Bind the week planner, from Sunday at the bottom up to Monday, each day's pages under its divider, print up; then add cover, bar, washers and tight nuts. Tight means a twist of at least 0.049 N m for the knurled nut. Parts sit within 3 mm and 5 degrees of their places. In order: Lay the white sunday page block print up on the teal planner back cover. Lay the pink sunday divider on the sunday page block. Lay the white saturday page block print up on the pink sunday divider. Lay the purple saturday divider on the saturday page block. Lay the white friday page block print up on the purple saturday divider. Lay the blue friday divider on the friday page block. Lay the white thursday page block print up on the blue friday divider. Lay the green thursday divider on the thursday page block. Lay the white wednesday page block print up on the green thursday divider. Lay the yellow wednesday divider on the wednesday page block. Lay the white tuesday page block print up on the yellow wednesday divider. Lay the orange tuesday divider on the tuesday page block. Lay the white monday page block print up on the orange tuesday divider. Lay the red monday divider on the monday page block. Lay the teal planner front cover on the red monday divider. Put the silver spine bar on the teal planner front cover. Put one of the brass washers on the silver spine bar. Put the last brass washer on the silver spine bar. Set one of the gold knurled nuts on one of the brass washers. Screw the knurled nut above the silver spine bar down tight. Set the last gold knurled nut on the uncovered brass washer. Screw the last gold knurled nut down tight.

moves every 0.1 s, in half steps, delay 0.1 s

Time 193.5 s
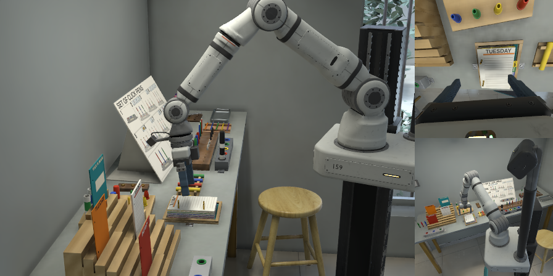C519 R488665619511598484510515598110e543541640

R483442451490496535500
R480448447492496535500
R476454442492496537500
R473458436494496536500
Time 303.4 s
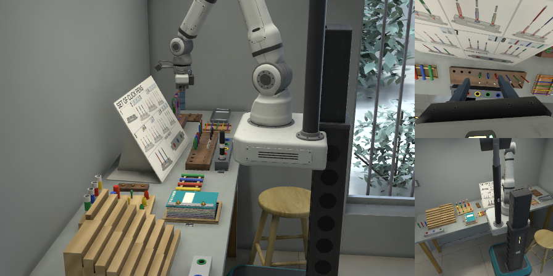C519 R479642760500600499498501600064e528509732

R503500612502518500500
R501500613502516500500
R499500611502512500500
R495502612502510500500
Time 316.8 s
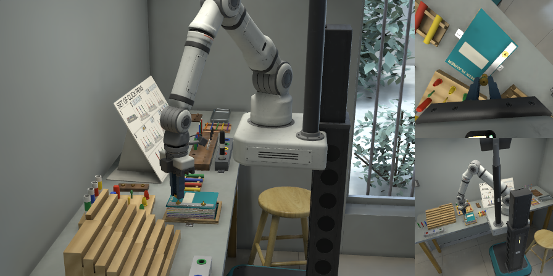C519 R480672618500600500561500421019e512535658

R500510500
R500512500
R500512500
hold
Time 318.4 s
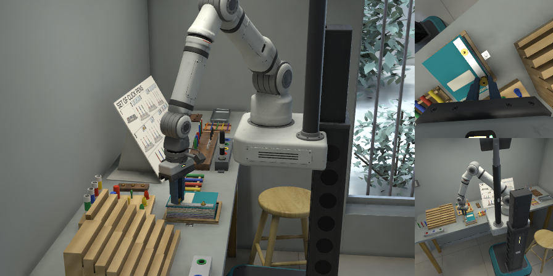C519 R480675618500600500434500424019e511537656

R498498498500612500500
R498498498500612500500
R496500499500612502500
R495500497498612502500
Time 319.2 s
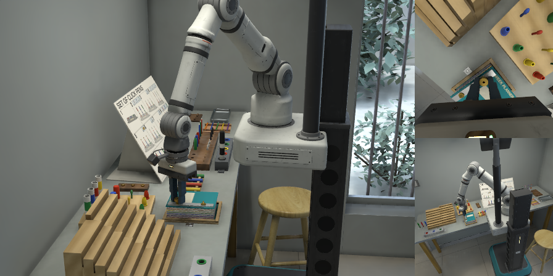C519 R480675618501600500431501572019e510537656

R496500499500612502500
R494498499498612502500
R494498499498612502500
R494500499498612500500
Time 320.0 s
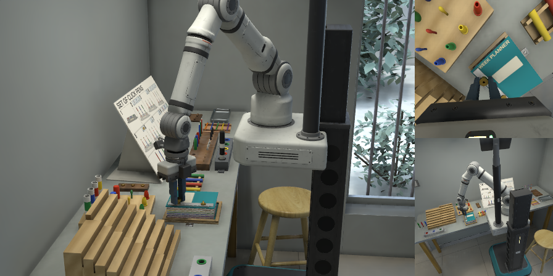C519 R480676618501600500578500562019e511537656

R494498501500612500500
R496500501500612500500
R496500501500606502500
R497500503500566502500
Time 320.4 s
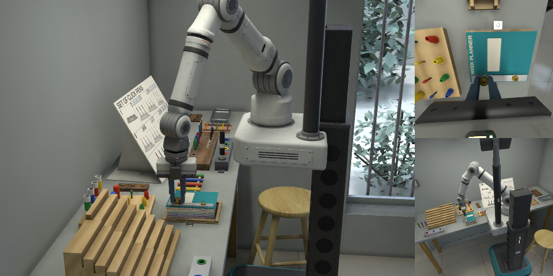C519 R480676618501600500599499484019e510537656

R497498503500524502500
hold
hold
R496498501500498500510
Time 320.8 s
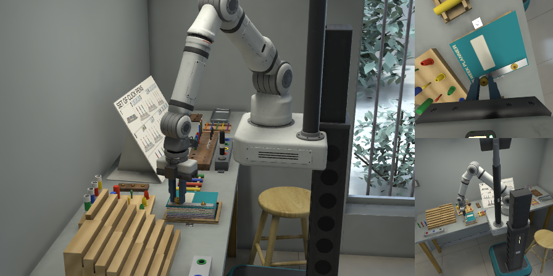C519 R480676618500600500590500456019e511537656

R496500501500498500508
hold
hold
R502498500500494500500
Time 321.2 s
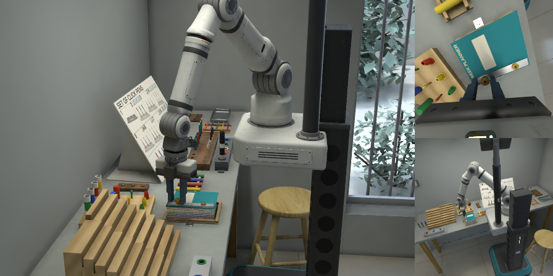C519 R480676618500600500590500456027e510537656

R502498500500458500500
R500500500500418500500
R500500500500398500500
R500500502500394500500
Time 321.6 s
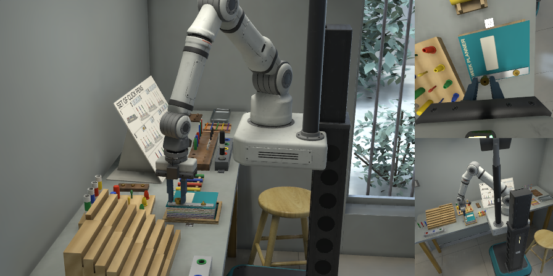C519 R480675618500600500599500485027e510537656

R500498502500394500500
R500498500500396500500
R500500500500396500500
R500500500500396500500
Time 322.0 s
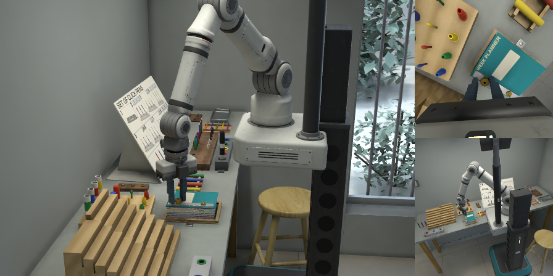C519 R480675618500600500581500559027e510537656

R500500500500396500500
R500500500500396500500
R500500500500394500500
R500500500500394500500
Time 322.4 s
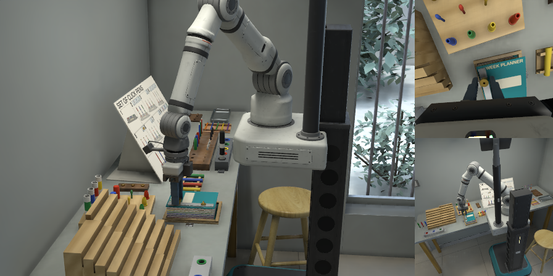C519 R480675618500600500516500599027e510537656

R500500500500396500500
R500500500500396500500
R500500500500396500500
R500498500500394500500
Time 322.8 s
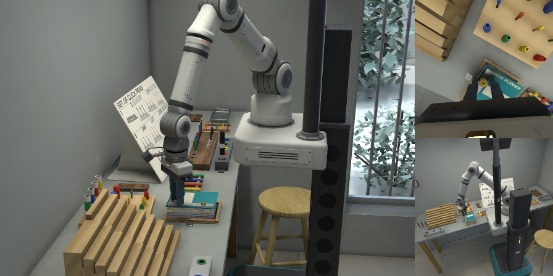C519 R480676618500600500442500581027e510537656

R500498500500394500500
R500500500500396500500
R500500500500396500500
R500500500500396500500
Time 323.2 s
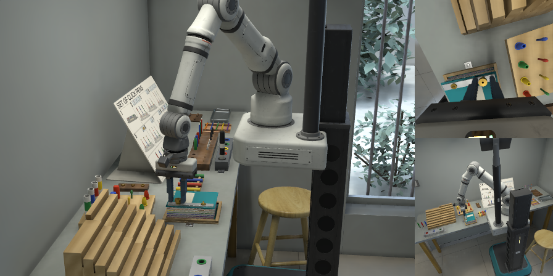C519 R480675618500600500401500517027e510537656

R500500500500394502500
R500500500500394502500
R500500500500396500500
R500498500500396500500
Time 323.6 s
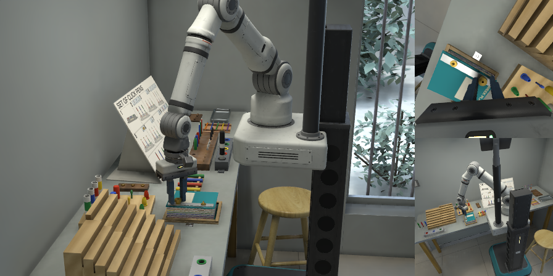C519 R480676618500600500418500443027e511537656

R500500500500396500500
R500500500500396500500
R500500500500394500500
R500498500500394500500
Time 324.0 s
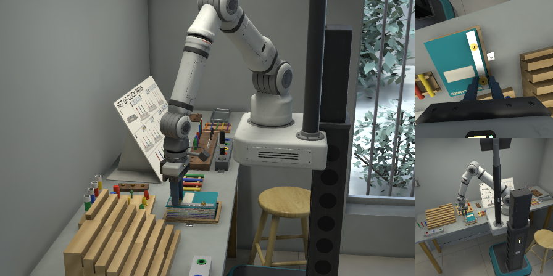C519 R480676618500600500481500402027e510537656

R500498500500396500500
R500500500500402500500
R500500500500438500500
R500500500500478500500
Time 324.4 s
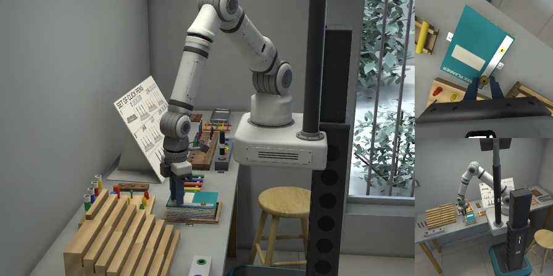C519 R480675618500600500555500416027e510537656

hold
R500500500500500500474
hold
hold
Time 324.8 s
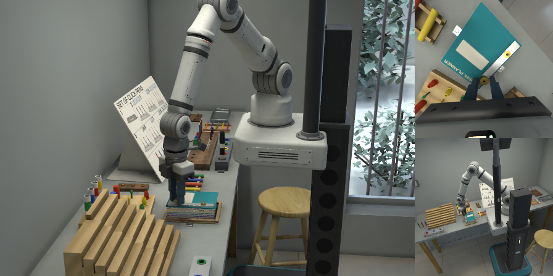C519 R480675618500600500563500422025e510537656

hold
R498500502500508500500
R498500502500544500500
R498500502500582500500
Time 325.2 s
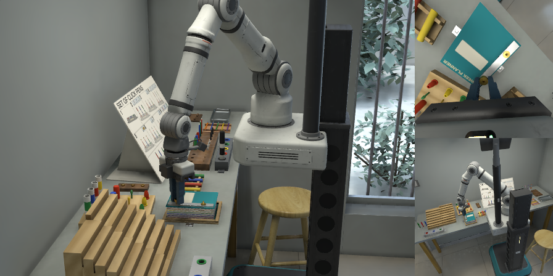C519 R480675618500600500561500421019e510537656

R500500502500602500500
R500500502500606500500
R500500500500606500500
R500500500500606500500
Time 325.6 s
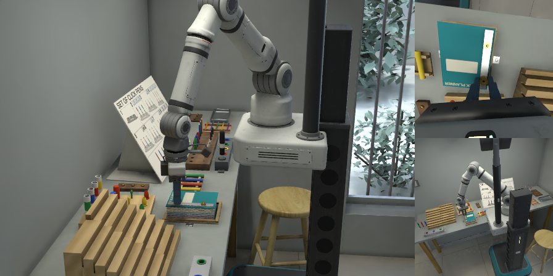C519 R480675618500600500498500400019e510537656

R500500498500604500500
R500500498500604500500
R500500498500604500500
R500500498500606500500
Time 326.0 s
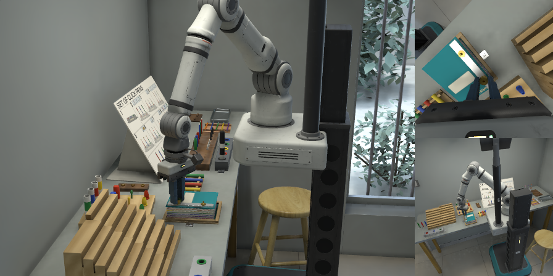C519 R480676618500600500428500430019e510537656

R497500497498606500500
R497500497498604500500
R497500497500604500500
R495500495500606502500
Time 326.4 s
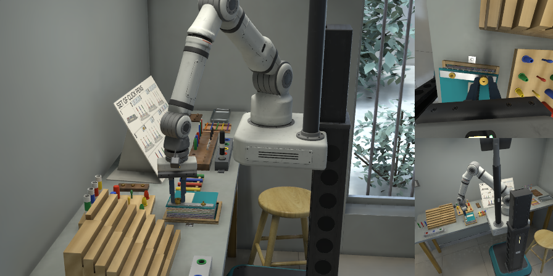C519 R480676618501600500400501501019e510537656

R495500495500606502500
R493500495498604502500
R493500497498604502500
R493500497498606502500
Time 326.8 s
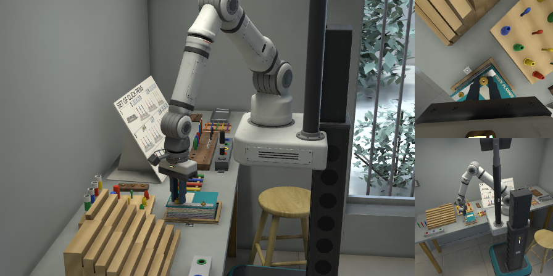C519 R481676618501600501430500571019e511537656

R491500498498606502500
R491500498498604502500
R492500500498604502500
R492500500500606502500
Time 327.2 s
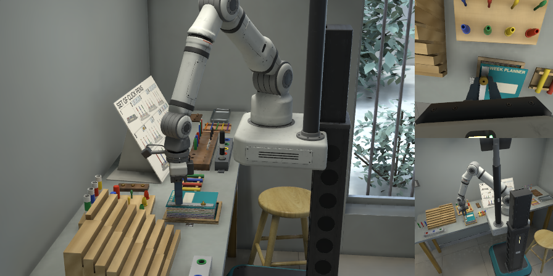C519 R481676618501600500500500600019e511537656

R492500502500606502500
R492500502500604502500
R495500503500604502500
R495500503500606502500
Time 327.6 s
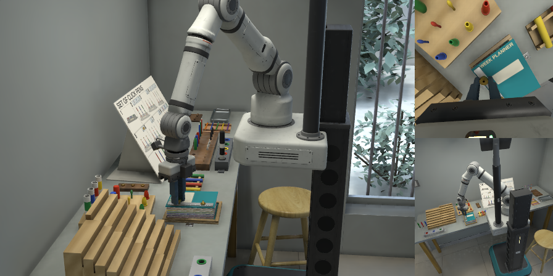C519 R480675617501600500570499571019e511537656

R495502503500606502500
R495500503500604502500
R495500503500604502500
R497500505500598500500
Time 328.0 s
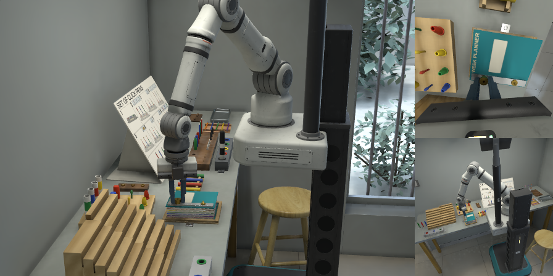C519 R480676617500600500600500501019e510537656

R497500505500562500500
hold
hold
R498500502500500502500
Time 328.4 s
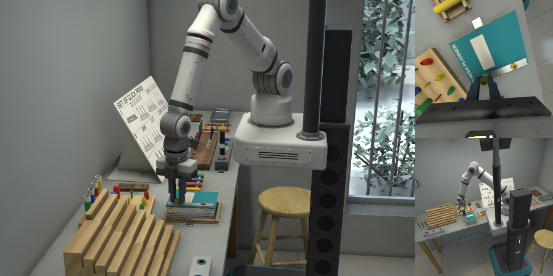C519 R480676618501600500590499456019e510537656

hold
hold
R497500503500498500510
R497500503500498500508
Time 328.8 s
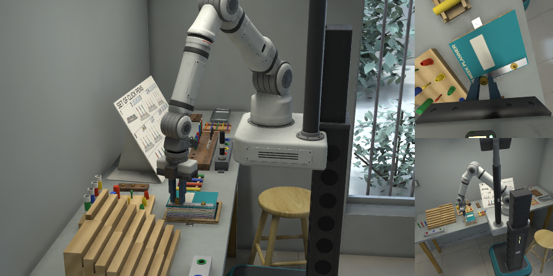C519 R480676618500600500589500455019e511537656

hold
hold
R502500500500492500500
R502500500500456500500
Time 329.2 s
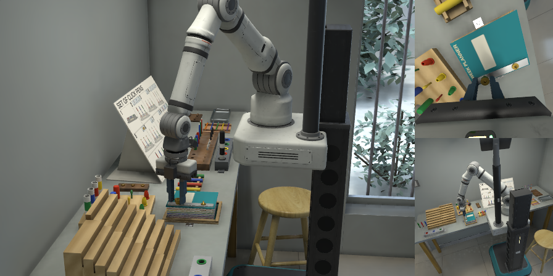C519 R480676618500600500590500456027e510537656

R500500500502418500500
R500498500502400500500
R500498500500396500500
R500500500498394500500
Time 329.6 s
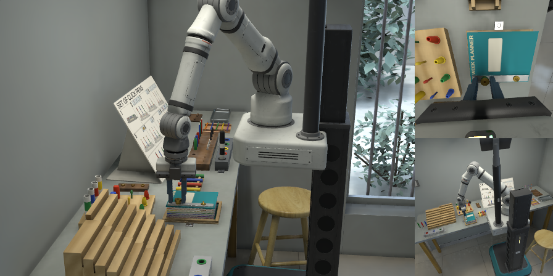C519 R480676618500600500600500504027e510537656

R500500500500394500500
R500500500500396500500
R500500500500396500500
R500500500500396500500
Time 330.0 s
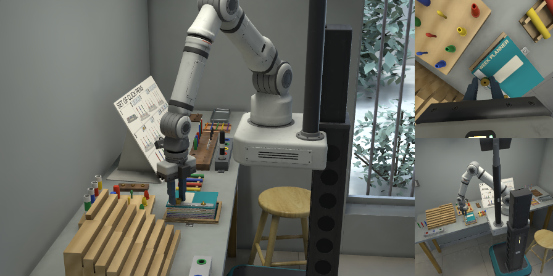C519 R480676618500600500568500574027e510537656

R500500500500394500500
R500500500500394500500
R500498500500396500500
R500498500500396500500
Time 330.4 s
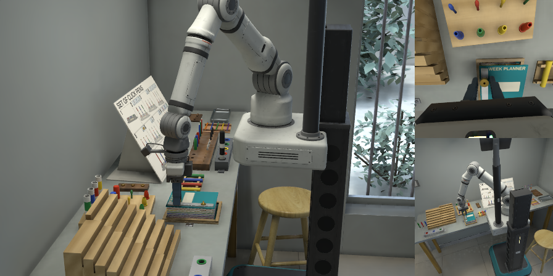C519 R480676618500600500496500600027e510537656

R500500500500394500500
R500500500500394500500
R500500500500396500500
R500500500500396500500
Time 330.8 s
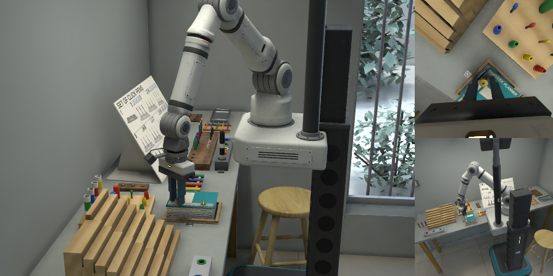C519 R480676618500600500427500568027e510537656

R500500500500394502500
R500500500500394502500
R500498500500396500500
R500500500500396500500
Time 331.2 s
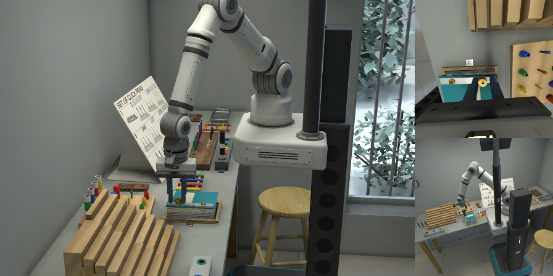C519 R480676618500600500400500497027e510537656

R500500500500396500500
R500500502500394500500
R500498500500394500500
R500500500500396500500
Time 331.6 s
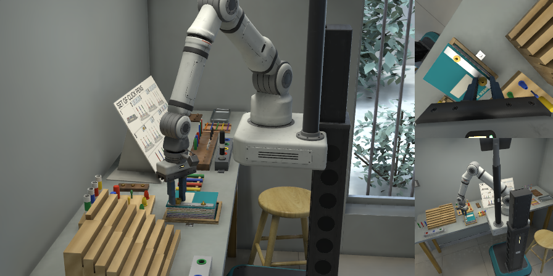C519 R480676618500600500431500428027e510537656

R500500500500396500500
R500500500500394500500
R500500500500394500500
R500500500500396500500
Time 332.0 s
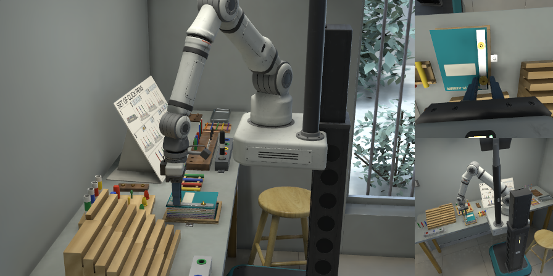C519 R480676618500600500502500400027e510537656

R500500500500402500500
R500498500500438500500
hold
hold
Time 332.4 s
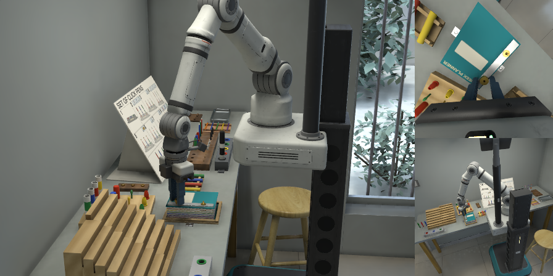C519 R480676618500600500562500421027e510537656

R500500500498500500474
hold
R500500502500500500500
hold
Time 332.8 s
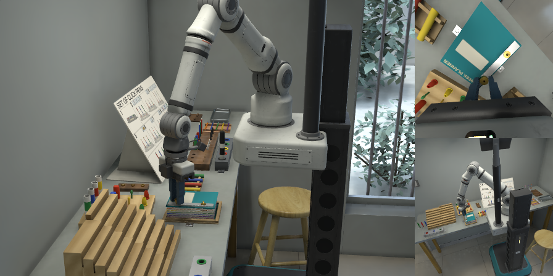C519 R480676618500600499563499422020e510537656

R500500502500508500500
R500500502500544500500
R500500502502582500500
R500500500500600500500
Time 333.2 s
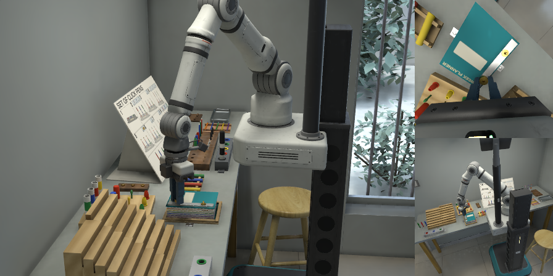C519 R480676618500600499552500415019e510537656

R500500500500604500500
R500500500500606500500
R500500498500606500500
R500500498500604500500
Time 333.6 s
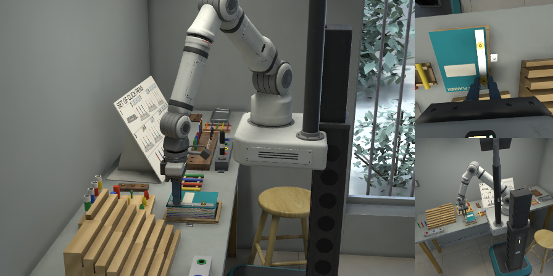C519 R480676618500600500479500402019e510537656

R500500498500604500500
R500500498500604500500
R499500496500606500500
R497500497500606500500
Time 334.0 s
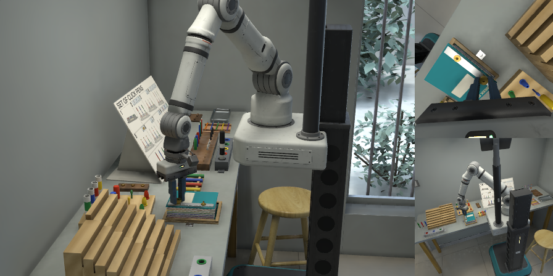C519 R480676618500600500416500445019e510537656

R497500497498604500500
R497500497498604500500
R495500497498606500500
R495500497500606502500
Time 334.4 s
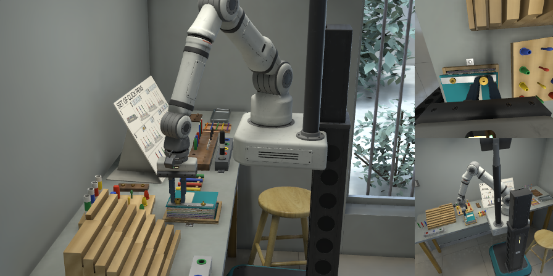C519 R480676618501600500402500520019e510537656

R493500497500606502500
R493500497498604500500
R491500498498604502500
R491500498500606502500
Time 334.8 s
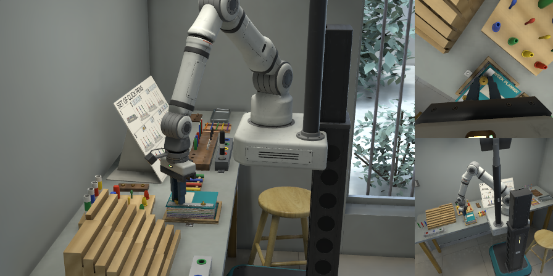C519 R481676618501600500444500583019e511537656

R492500500500606502500
R492500500498606502500
R492500502498604502500
R492500502500604502500
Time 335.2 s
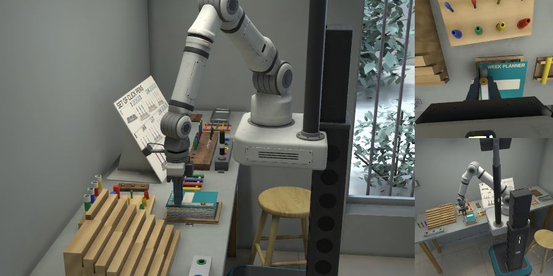C519 R481676618501600500519500598019e511537656

R494502501500606502500
R494502501500606502500
R495502503500604502500
R495502503500604502500
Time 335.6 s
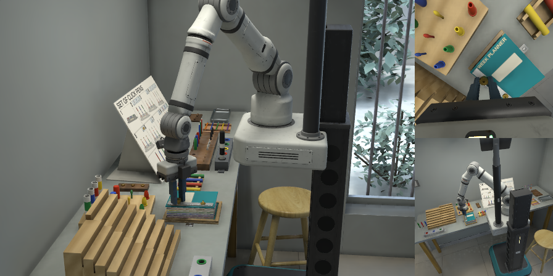C519 R480676617501600500583499556019e510537656

R495502503500606502500
R497500503500606502500
R497500505500598500500
R497500505500560500500
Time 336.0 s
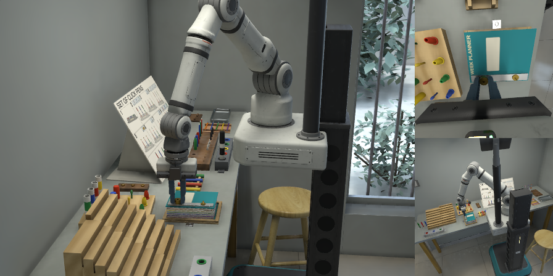C519 R480676617500600500598500482019e511537656

R497500503500522500500
hold
hold
R497500503500500500510
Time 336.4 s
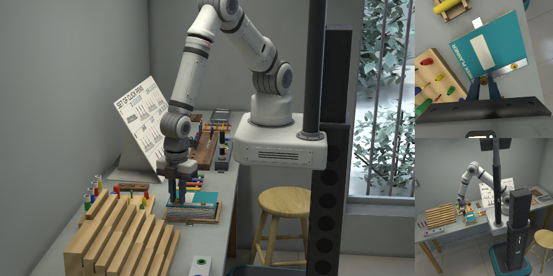C519 R480676618500600500590500456019e510537656

R497500503500500500508
hold
hold
R502500500500490502500
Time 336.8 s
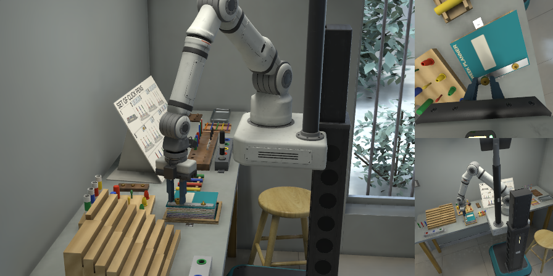C519 R480676618500600500590499456027e510537656

R500500500500452500500
R500500500500412500500
R500500500500392500500
R502500500500388500500
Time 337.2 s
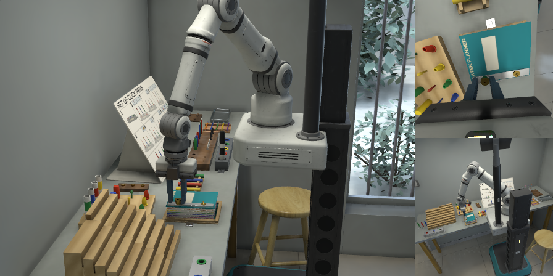C519 R480676618500600500599500488027e510537656

R500498500500388500500
R500498500500388500500
R500500500500388500500
R500500500500388500500
